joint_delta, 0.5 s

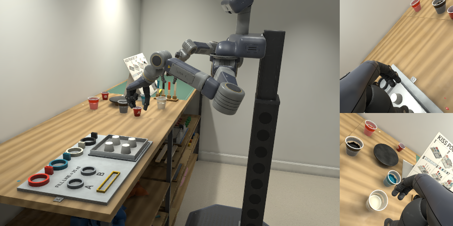R joints 59 95 -79 124 64 -87 76, 436 -204 171, 0 1 -100, 98 -19 -1, 46, tips 15 16 124, 24 77 125, 6 77 125, -10 40 66, -21 39 59. L joints 96 80 -71 110 89 -74 -3, 409 376 174, 0 0 -100, -96 27 0, 47, tips 15 -16 125, 24 -78 126, 7 -77 126, -10 -41 66, -21 -39 60. Torso joints 569. Base. Camera -41 1586 538, 24 -93 -29, -96 -26 4

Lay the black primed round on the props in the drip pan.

R505497499498499506493501t500500500r500500500l499500500 L496503500502497500507499t499501500i500500500m500500500r500500500l500500500 B503477444
